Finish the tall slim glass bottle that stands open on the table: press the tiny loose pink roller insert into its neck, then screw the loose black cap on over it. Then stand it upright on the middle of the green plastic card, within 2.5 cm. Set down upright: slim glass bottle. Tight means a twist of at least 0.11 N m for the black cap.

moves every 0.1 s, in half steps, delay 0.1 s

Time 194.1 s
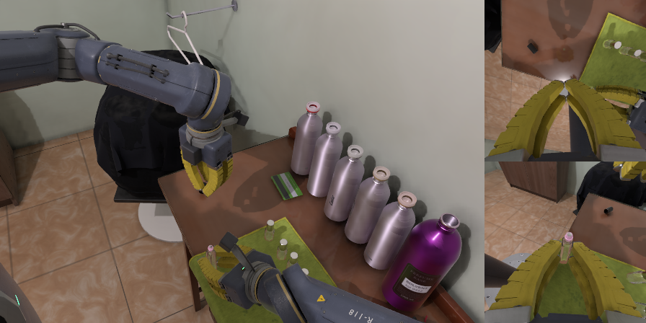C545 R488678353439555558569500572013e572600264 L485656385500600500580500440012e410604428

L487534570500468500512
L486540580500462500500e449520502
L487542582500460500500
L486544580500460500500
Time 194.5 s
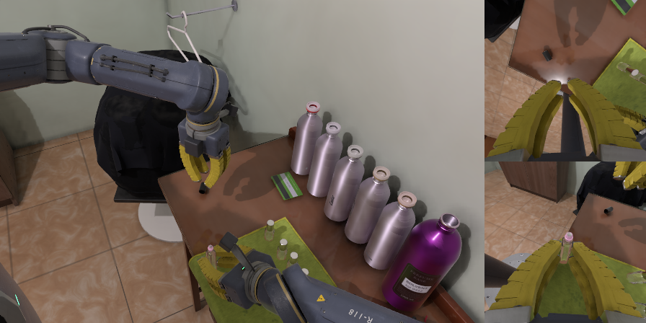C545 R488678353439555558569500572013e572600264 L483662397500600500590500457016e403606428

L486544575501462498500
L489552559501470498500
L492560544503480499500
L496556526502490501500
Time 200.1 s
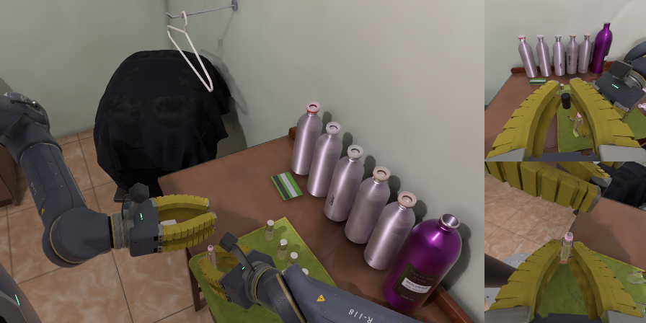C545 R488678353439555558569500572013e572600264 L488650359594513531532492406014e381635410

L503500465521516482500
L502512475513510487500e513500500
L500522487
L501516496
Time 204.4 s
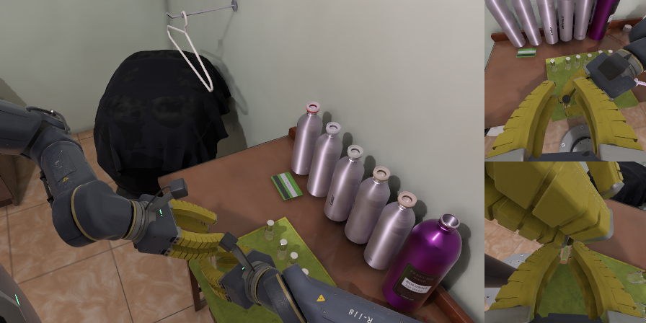C545 R488678353439555558569500572013e572600264 L490655354573564524537493408030e397640404

L504504501486492535500e552506482
L503504503486492535500e554502484
L502504501486492535500
L502504501484492535500
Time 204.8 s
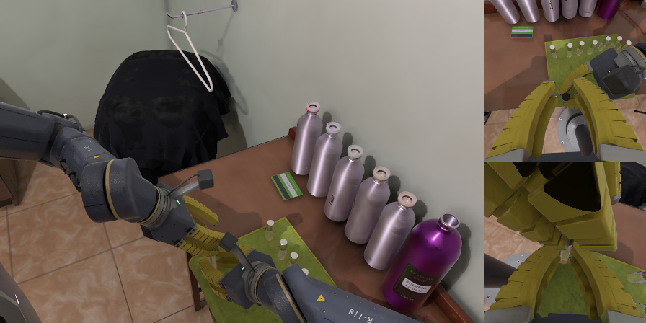C545 R488678353439555558569500572013e572600264 L490656354556580521543493410030e404641402

L502504501484494535500
L503504503486494535500
L502502501486494537500
L502502501486492537500
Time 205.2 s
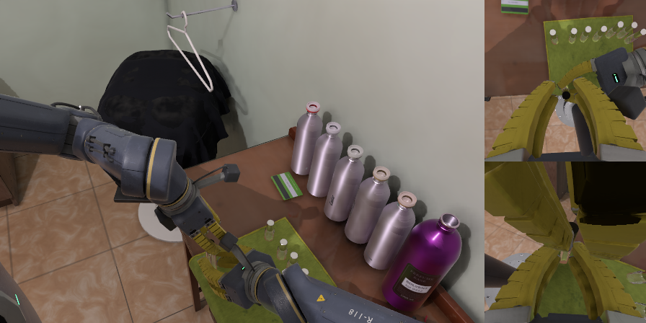C545 R488678353439555558569500572013e572600264 L491657354531594512550495413030e419632406

L502502501484492535500
L500502500485494533500e541454518
L499500502486494529500e532464513
L499498502491496520500e521476507
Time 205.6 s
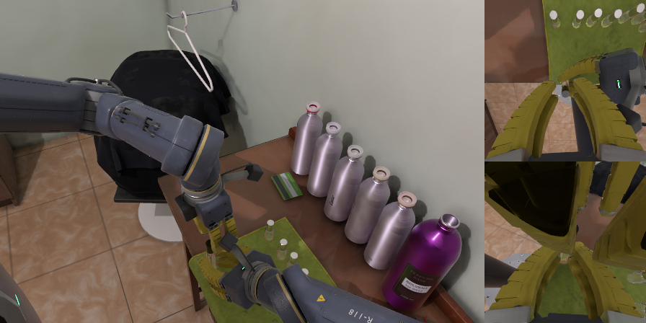C545 R488678353439555558569500572013e572600264 L491657354506600503555499416030e428622410

Le509488503
hold
hold
L500510500
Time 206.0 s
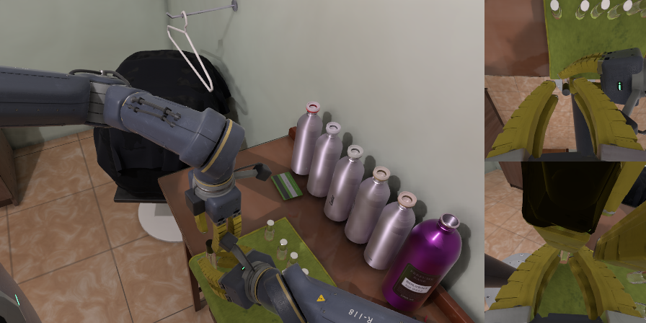C545 R488678353439555558569500572013e572600264 L491657355500600500556500417030e429620411

L500520500
L500524500
L500522500
L500520500
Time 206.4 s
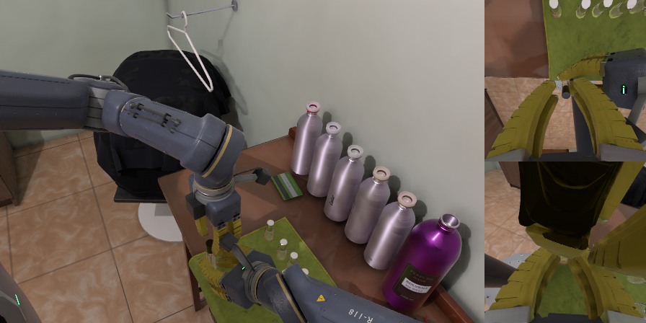C545 R488678353439555558569500572013e572600264 L491660355500600500556500417030e428623409

L500518500
L500510500
hold
hold
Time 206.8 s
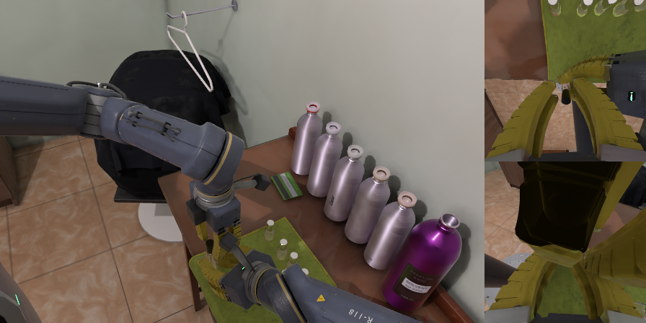C545 R488678353439555558569500572013e572600264 L491663355500600500556500417030e426626408

L500500500500500500470
hold
hold
hold
hold
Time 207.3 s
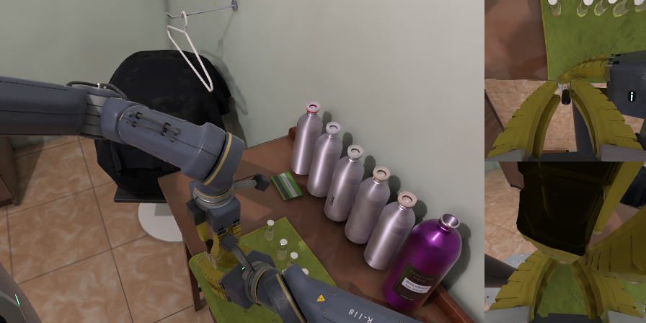C545 R488678353439555558569500572013e572600264 L491663355500600500556500417016e426626408

hold
hold
hold
L501502498500522500500e497514489
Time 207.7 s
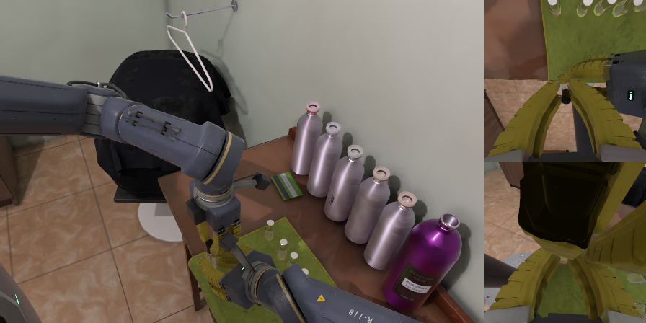C545 R488678353439555558569500572013e572600264 L491663355500600500556500417013e427626408

L502502494500548500500e503508492
L503504491500576500500e506504494
L504504489500596500500
L501504485500606500500e507506492
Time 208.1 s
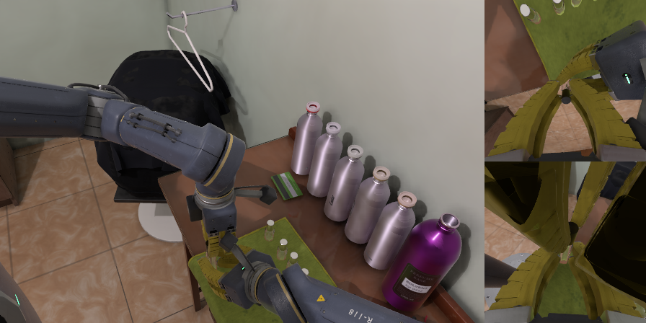C545 R488678353439555558569500572012e572600264 L491663353500600500510500400013e428627406

L499504485500608500500e507498498
L494504485500608500500e503500497
L492504487500608500500e499502497
L489504490500608500500e497506497
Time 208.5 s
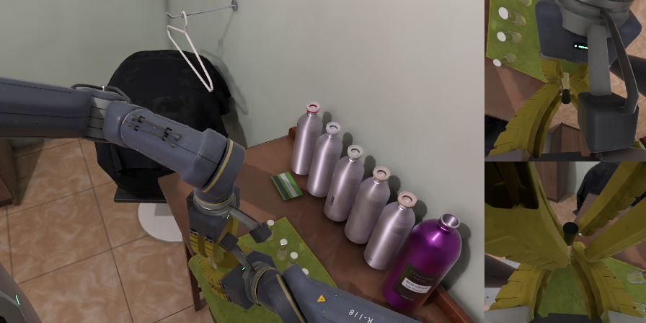C545 R488678352439554558569500572013e572600264 L491663350500600500445500416013e429626406

L490504492500608500500e496504501
L487504494499608502500e492506499
L487504496499606502500e487516494
L485504499499608502500e482528485
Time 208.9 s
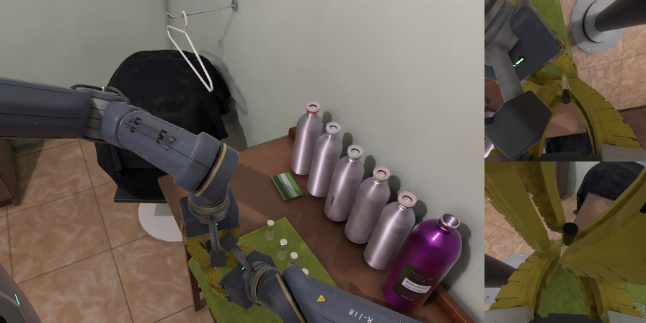C545 R488678353439554558569500572013e572600264 L488663349500600501402500479013e428627406

L485504501498608499500e477532482
L486504504498608499500e475534481
L487504506500608500500e477534480
L489504509499606502500e480532479
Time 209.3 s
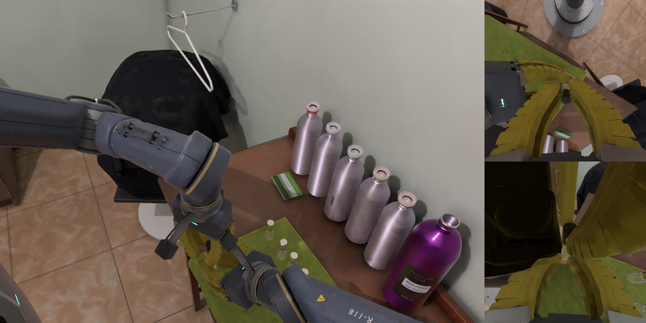C545 R488678352439555558569500572013e572600264 L485663349501600500421501561013e423634402

L491504510499604502500e483520488
L492504510500600500500
L494504513500598500500e487510496
L497504514501598503500e489510494
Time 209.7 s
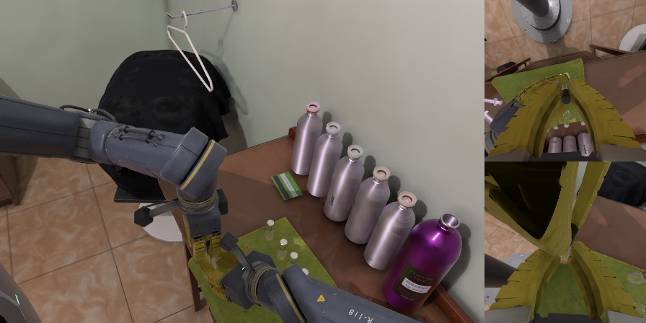C545 R488678352439555558569500572013e572600264 L484663352501600500481500598013e420637400

L500504513501598503500e492506497
L503504511500598500500e494506498
L504504512500598500500e494506498
L505504510500598500500e498502499
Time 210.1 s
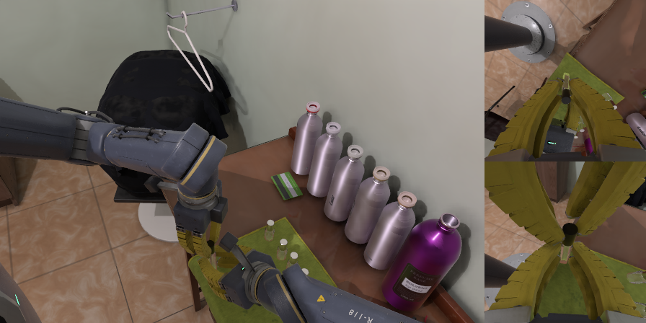C545 R488678353439555558569500572013e572600264 L484663354500600500542500591013e419638400

L508504509500594500500e502494507
L508504509500586500500e506486513
L508504507502572501500e506484513
L505504504502554501515e505488510
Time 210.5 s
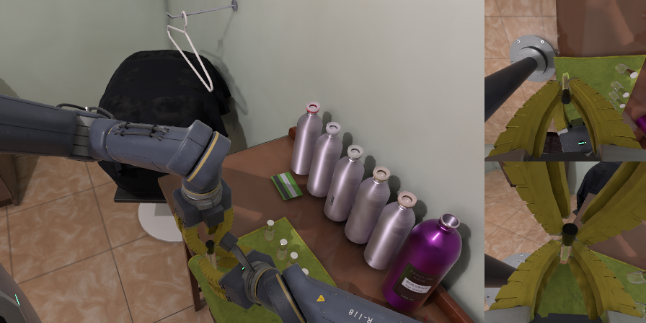C545 R488678353440555558569500572013e572600264 L486663356500600500588500548013e419636401

L502504501500528500510e503494505
Le499498502
hold
L500500500500492500500
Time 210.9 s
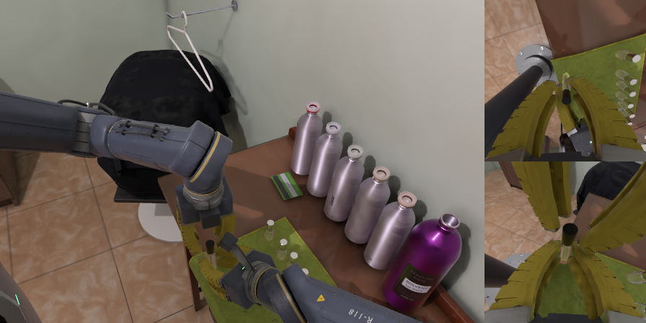C545 R488678353439555558569500572013e572600264 L486664356500600500595500531029e420635403

L496500499500472500500e506476521
L492500497500446500500e510454539
L492498497500418500500e511446544
L492498493500400500500e510456533
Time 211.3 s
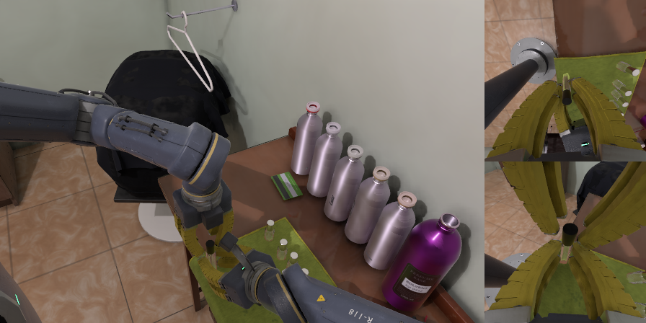C545 R488678353439555558569500572013e572600264 L485664355500600501583499556025e421630407

L491500489498394499500e510468522
L494500487498394499500e510474516
L496500486500394500500e515474513
L499500485500392500500e518476510
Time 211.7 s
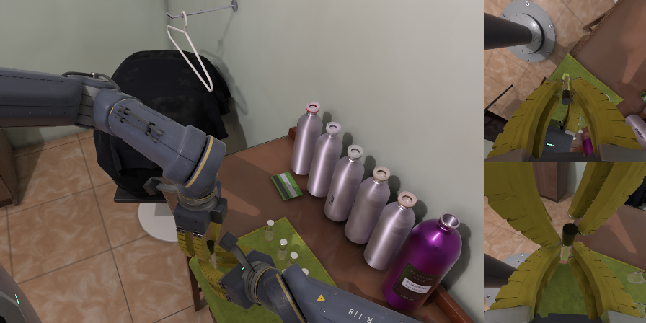C545 R488678353439555558569500572013e572600264 L484664353500600501512499599025e424621413

L503498486498394499500e518476508
L504498487498394499500e518476508
L506500487500392500500e522476505
L508500490500392500500e520478502
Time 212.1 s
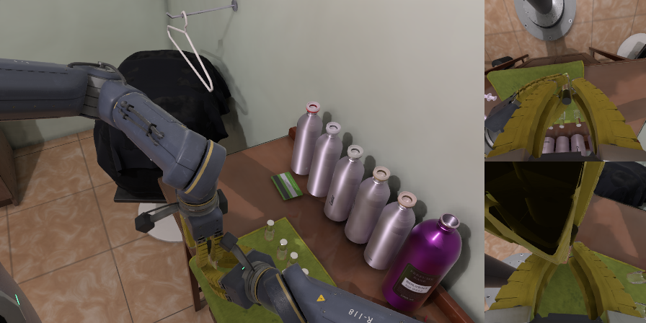C545 R488678353439555558569500572013e572600264 L484664350500600500439500579025e428616414

L513500494498394499500e520478504
L513500494498396499500e518478504
L512500496500402500500e518480502
L509500497500414500500e515484501
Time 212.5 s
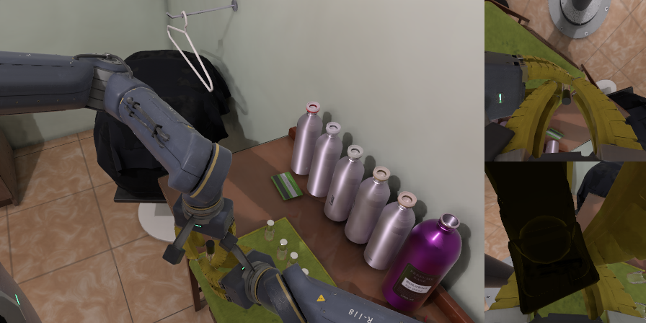C545 R488678353439555558569500572013e572600264 L487664348500600500401500516025e432612415

L510498501500430500500e511486504
L506500500500448500475
L504500499500474500500
hold
